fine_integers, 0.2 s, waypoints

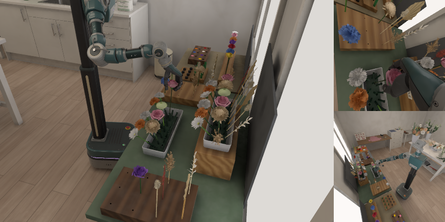R 500 -483 194, -11 -31 -94, 87 43 -24, 30, tips 15 23 124, 21 69 126, 4 68 125, -13 63 122, -28 65 109. Base. Camera 494 -1661 893, -1 81 -59, 100 3 3
49963,-48335,19418,15623,26006,-5003,3002,1506,2345,12445,2105,6898,12559,392,6796,12511,-1259,6282,12165,-2798,6501,10945,0,0,0

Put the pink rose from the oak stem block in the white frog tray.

50200,-49197,17045,15598,25969,-4990,2804,1467,2493,12419,2107,6851,12558,403,6778,12478,-1260,6333,12165,-2792,6554,10945,-7,-38,0
